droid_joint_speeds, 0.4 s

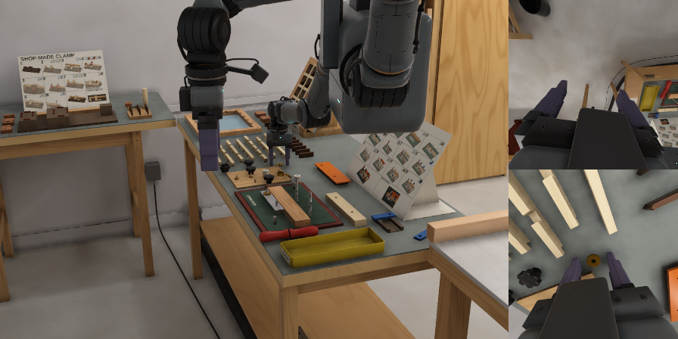R joints 8 33 73 48 -4 -81 18, 179 -794 14, 0 0 -100, -100 -1 0, 50. L joints 0 135 4 111 -74 43 119, 371 466 513, 0 0 -100, 0 -100 0, 94. Torso joints 662. Base. Camera 314 1497 883, -2 -93 -36, -100 3 -2

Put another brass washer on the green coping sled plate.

[0.00, -0.01, 0.01, 0.02, 0.00, 0.00, 0.00, 1.00, 0.00, 0.00, 0.00, 0.00, 0.00, 0.00, 0.00, 0.00, 0.000, 0.000, 0.000, 0.000]
